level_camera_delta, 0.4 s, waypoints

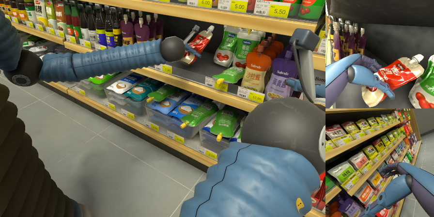R 286 209 342, 33 26 91, 94 0 -34, 116, tips 15 -27 139, 23 111 142, 6 111 142, -11 111 137. L 114 385 961, 65 53 55, 57 14 -81, 44, tips 15 2 143, 23 -59 141, 6 -54 142, -10 -61 138. Camera 866, -1 58 81, 100 2 0

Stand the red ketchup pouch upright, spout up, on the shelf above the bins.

R500500500500500500500 L496481577518476466485t500491502i499504499m500503498r499503499
